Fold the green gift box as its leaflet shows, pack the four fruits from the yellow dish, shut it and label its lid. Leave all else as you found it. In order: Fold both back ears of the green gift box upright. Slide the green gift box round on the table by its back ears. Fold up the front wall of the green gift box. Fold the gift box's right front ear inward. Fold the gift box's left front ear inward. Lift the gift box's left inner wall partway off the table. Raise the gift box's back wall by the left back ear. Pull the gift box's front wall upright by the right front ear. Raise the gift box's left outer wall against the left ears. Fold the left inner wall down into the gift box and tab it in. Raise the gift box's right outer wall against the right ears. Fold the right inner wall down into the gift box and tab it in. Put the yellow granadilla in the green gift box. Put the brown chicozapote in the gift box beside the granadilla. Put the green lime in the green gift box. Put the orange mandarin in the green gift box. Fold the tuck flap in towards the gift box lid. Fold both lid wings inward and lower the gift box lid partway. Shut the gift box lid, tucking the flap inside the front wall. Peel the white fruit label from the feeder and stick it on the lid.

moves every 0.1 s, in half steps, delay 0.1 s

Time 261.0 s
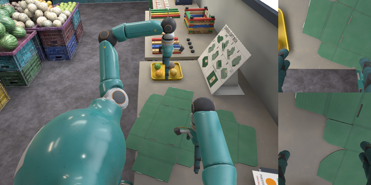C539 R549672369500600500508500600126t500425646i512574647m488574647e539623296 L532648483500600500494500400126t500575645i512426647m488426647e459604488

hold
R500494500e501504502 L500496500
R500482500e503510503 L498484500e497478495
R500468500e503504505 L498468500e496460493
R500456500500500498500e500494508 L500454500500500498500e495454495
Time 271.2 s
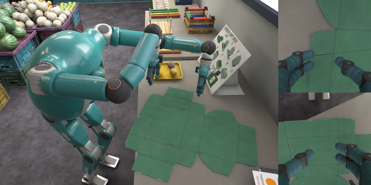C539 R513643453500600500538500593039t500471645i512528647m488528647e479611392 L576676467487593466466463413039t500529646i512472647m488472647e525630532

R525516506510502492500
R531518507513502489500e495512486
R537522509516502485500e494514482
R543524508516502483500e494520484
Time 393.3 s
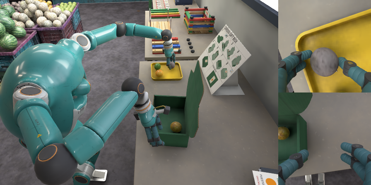C539 R515652375537593495486501401059t500461645i512538647m488538646e450605318 L550690562519598511464517408050t500531645i512470647m488458646e465623565

hold
hold
L496458489496498501500
L497412479494496499500
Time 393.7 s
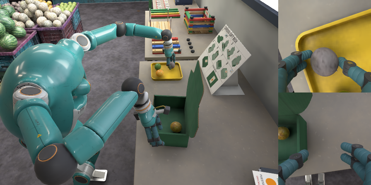C539 R515652375537593495486500401059t500461645i512538647m488538646e450605318 L549690562519598510463517408048t500531645i512470647m488462646e465623565

L496396466495494497500t500491499i500512498m500503500
L493418451494494499500
L492442430494492499500
L491464409494492499500
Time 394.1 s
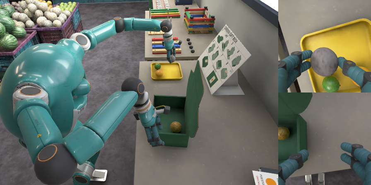C539 R515652375537593495486500401059t500461645i512538647m488538646e450605318 L549672555520598507467514406045t500531646i512470647m488467646e464616566

L488478396494492499500
L489484392494492499500
L489486390493492496500t500492498i500514497
L489486389493492496500
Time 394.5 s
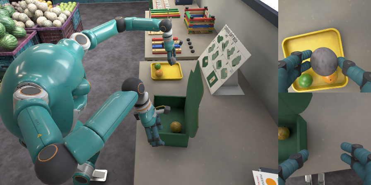C539 R515652375537593495486500401059t500461645i512538647m488538646e450605318 L546666533521598504473510404044t500530646i512470647m488468646e468616564

L489486390492492498500
L489486390494492499500
L487486390494492499500
L488486388492492498500
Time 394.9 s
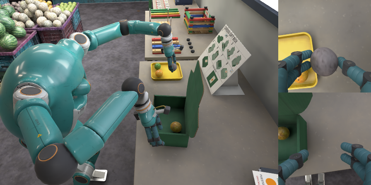C539 R515652375537593495486500401059t500461645i512538647m488538646e450605318 L544663509523597501479506402044t500530646i512470647m488468646e475618557

L489488390493492496500
L489490389493492496500
L491494389494494499500
L493500389
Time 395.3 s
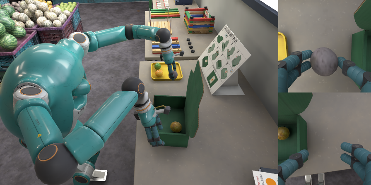C539 R515652375537593495486500401059t500461645i512538647m488538646e450605318 L542661485526597498486502401044t500530646i512470647m488468646e485621545

L498504388498498500500
L498510387
L498512388
L496516394
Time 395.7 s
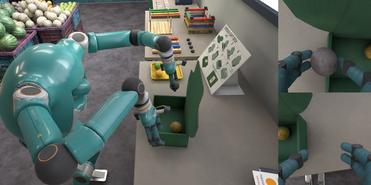C539 R515652375537593495486500401059t500461645i512538647m488538646e450605318 L541662460526597497488500401044t500530646i512470647m488468646e494623527

L498528413
L499544434
L501566461
L502580484
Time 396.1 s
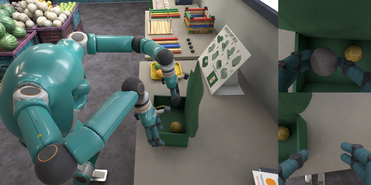C539 R515652375537593495486500401059t500461645i512538647m488538646e450605318 L540668441526597497487501401044t500530646i512470647m488468646e497625510

L500580498
L500574500
L500560500
L500544500
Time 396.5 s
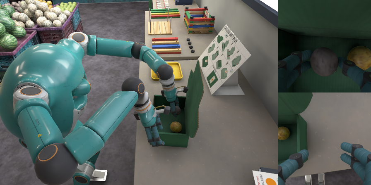C539 R515652375537593495486500401059t500461645i512538647m488538646e450605318 L541685439526597497487500401044t500530646i512470647m488468646e496634509

L500522500
hold
hold
L500500502t500494499i500510498
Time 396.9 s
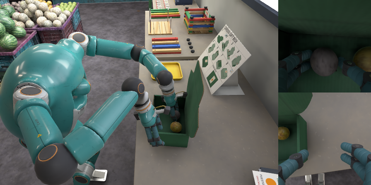C539 R515652375537593495486500401059t500461645i512538647m488538646e450605318 L541691439526596497487500401044t500530646i512470647m488468646e495636509

Lt500498500i500503500
Lt500501500i500499500m500499500
Lt500502500i500498500m500497500
Lt500503500i500497500m500496500
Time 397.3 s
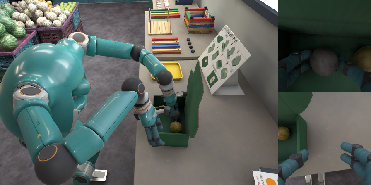C539 R515652375537593495486500401059t500461645i512538647m488538646e450605318 L540690439526596497487500401047t500532646i512468648m488467646e495636509

Lt500504500i500496500m500495500
Lt500512499i500488499m500488500
Lt500517499i500483499m500483500
Lm500488500
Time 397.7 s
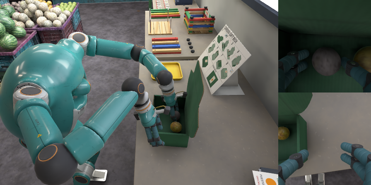C539 R515652375537593495486500401059t500461645i512538647m488538646e450605318 L540691440526596497487500401064t500541646i512460647m488458646e495636509

Lt500508500
Lm500499500
Li500499500
hold
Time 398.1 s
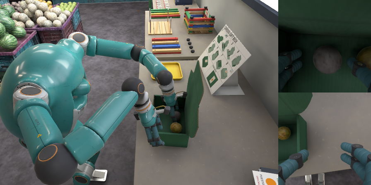C539 R515652375537593495486500401059t500461645i512538647m488538646e450605318 L540691440526596497487500401084t500551645i512450647m488450646e495636509

hold
L500496500
L496476499
L494450501
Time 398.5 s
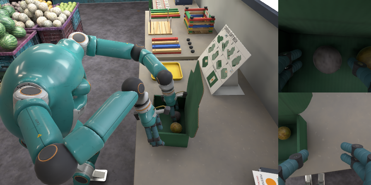C539 R515652375537593495486500401059t500461645i512538647m488538646e450605318 L540690440526596497487500401084t500551645i512450647m488450646e495636509

L492428500
L491414502
L493412511
L496418526
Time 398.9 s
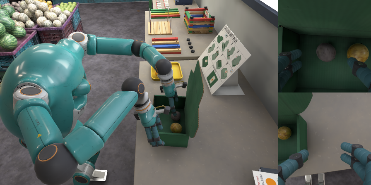C539 R515652375537593495486501401059t500461645i512538647m488538646e450605318 L539674440526596497487500401084t500551645i512450647m488450646e497629510

L499438549503500503500
L503460573
L507480592504502501500
L508490603504502501500
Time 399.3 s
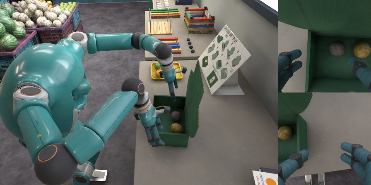C539 R515652375537593495486501401059t500461645i512538647m488538646e450605318 L539662452525597498487501401084t500551645i512450647m488450646e496622518

L508492607503502503500
L504494606503502503500
L498496604505502503500
L492500605505502503500
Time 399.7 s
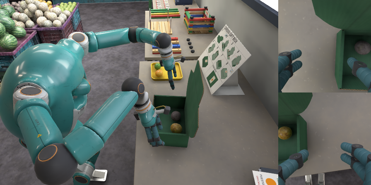C539 R515652375537593495486501401059t500461645i512538647m488538646e450605318 L540660475524597500485504401084t500551645i512450647m488450646e490620535

L482504603506502501500
L476504603506502501500
L471506604505502503500
L470506600505502503500
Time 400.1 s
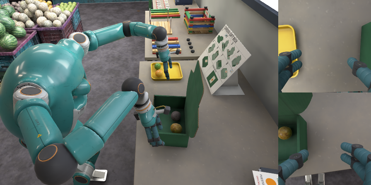C539 R515652375537593495486501401059t500461645i512538647m488538646e450605318 L536661498522597504484507402084t500551645i512450647m488450646e480618552

L470508600505502503500
L470506602505502503500
L470506602505502503500
L470506602505502503500
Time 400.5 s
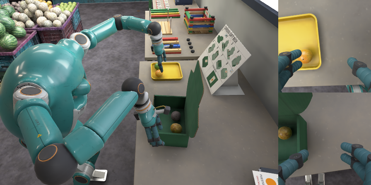C539 R515652375537593495486501401059t500461645i512538647m488538646e450605318 L529662520520598507482510402084t500551645i512450647m488450646e465612565

L470508602503502503500
L472510600503502503500
L479514598506502501500
L490524594
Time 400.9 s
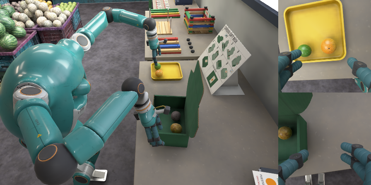C539 R515652375537593495486501401059t500461645i512538647m488538646e450605318 L523664542519598509480513403084t500551645i512450647m488450646e449603573

L506540588501500502500
L521550577
L516536545
L506512516
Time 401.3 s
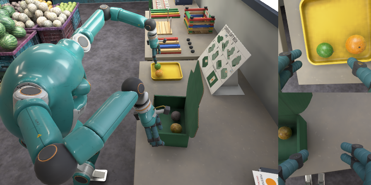C539 R515652375537593495486501401059t500461645i512538647m488538646e450605318 L524672560518598510480514403084t500551645i512450647m488450646e444600575

hold
hold
hold
hold
L500526498502516500500t500494500i500505500m500506500
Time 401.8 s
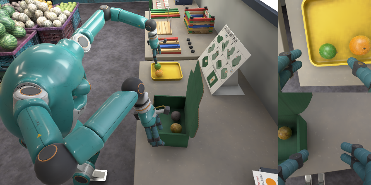C539 R515652375537593495486500401059t500461645i512538647m488538646e450605318 L525673560518598511480514403084t500551645i512450647m488450646e444601575

L503552497505530503500
L504564499507534504500i500505500m500506500
L504562501505530503500i500505500m500505500
L502556500504518501500i500505500m500505500
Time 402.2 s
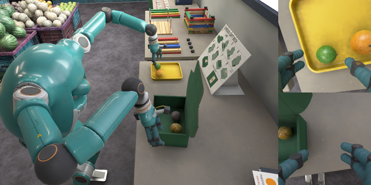C539 R515652375537593495486500401059t500461645i512538647m488538646e450605318 L525681560518598511463517408074t500546645i512454647m488455646e446605575

L500546500t500499500i500505500m500505500
L500526500t500497500i500505500m500505500
L500510500500500500500t500495500i500505500m500505500
Lt500495500i500505500m500505500
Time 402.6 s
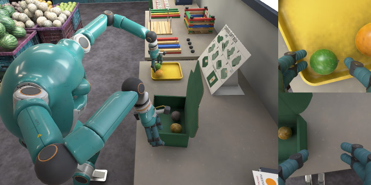C539 R515652375537593495486500401059t500461645i512538647m488538646e450605318 L525691560518598511456518412067t500545645i512460647m488461646e448609575

Lt500495500i500505500m500505500
Lt500495500i500505500m500505500
Lt500495500i500505500m500505500
Lt500495500i500505500m500505500
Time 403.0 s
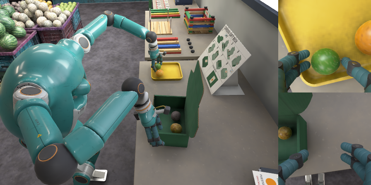C539 R515652375537593495486500401059t500461645i512538647m488538646e450605318 L525691560518598511456518412054t500538645i512466647m488467646e448609575

Lt500495500i500505500m500505500
Lt500495500i500505500m500505500
Lt500495500i500505500m500505500
Lt500500499i500505500m500499500
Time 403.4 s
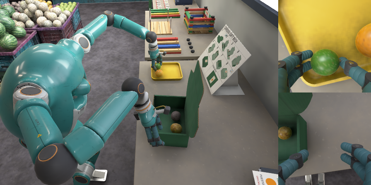C539 R515652375537593495486500401059t500461645i512538647m488538646e450605318 L525691560518598511456518412045t500533646i512471647m488472646e448609575

Lt500497499i500502499m500502499
Lt500493499i500504499m500504499
Lt500490498i500505498m500507498
Li500506498m500506499
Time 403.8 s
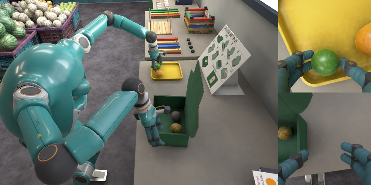C539 R515652375537593495486500401059t500461645i512538647m488538646e450605318 L525691560518598511456518412043t500533645i512472647m488472646e448609575

Lt500491498i500507498m500507499
hold
hold
L498454491498498500500
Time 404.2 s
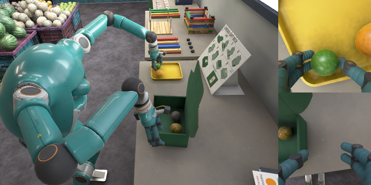C539 R515652375537593495486500401059t500461645i512538647m488538646e450605318 L525691560518598511456518412041t500531645i512473646m488473646e448609575

L498410481496494499500
L499398469497492497500
L502418455494492499500
L512442433492492498500e518496492
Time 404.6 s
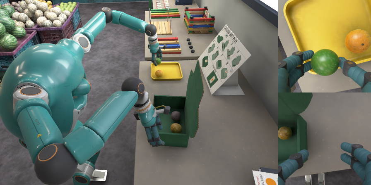C539 R515652375537593495486500401059t500461645i512538647m488538646e450605318 L525677556519598509459517410041t500531645i512473646m488473646e446603575

L516464413492490498500e536514488
L519476402495488497500e549530483
L521484396493488496500
L523486394493490496500
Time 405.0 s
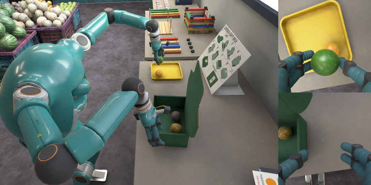C539 R515653375537593495486500401059t500461645i512538647m488538646e450605318 L528667539520598506467513407041t500531645i512473646m488473646e452606572

L523484394492490498500
L523486394492488498500
L523486394493488496500
L521486394493490496500
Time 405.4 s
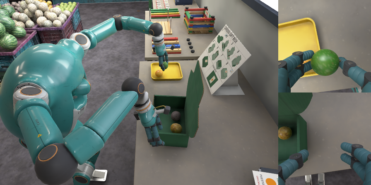C539 R515652375537593495486500401059t500461645i512538647m488538646e450605318 L533664515522598502475508404041t500531645i512473646m488473646e466614565

L521486394493490496500
L521486394491488496500
L517488393493490496500
L507492395494492499500
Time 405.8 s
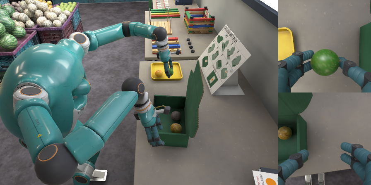C539 R515652375537593495486500401059t500461645i512538647m488538646e450605318 L538661492525597499483503402041t500531645i512473646m488473646e480619551

L494496394496494499500
L481502397
L471504397
L467506396498500500500
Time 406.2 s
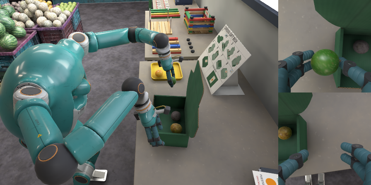C539 R515652375537593495486500401059t500461645i512538647m488538646e450605318 L538661469526597498488501401041t500531645i512473646m488473646e490621535

L466508393
L465510395
L465508395
L467510398
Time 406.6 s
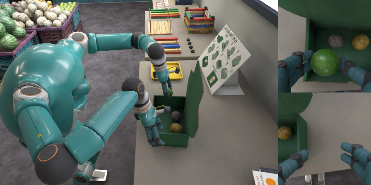C539 R515652375537593495486500401059t500461645i512538647m488538646e450605318 L530662446526597497488501401041t500531645i512473646m488473646e496623518

L467514404
L473528422
L483544442
L491564467
